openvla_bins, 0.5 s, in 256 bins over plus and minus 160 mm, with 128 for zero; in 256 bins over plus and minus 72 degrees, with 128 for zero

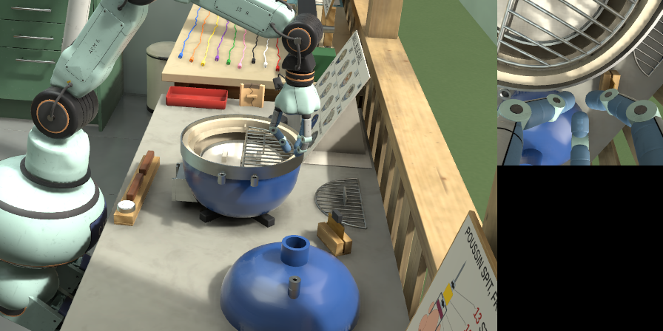R 99 -41 1581, -4 89 46, 100 6 -4, 14, tips 0 -15 146, 13 7 147, -13 8 147. Base. Camera 901, 6 -89 -46

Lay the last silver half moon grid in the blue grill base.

146 106 135 128 128 128 38 128 125 129 131 130 128 125 130 129 128 128 128
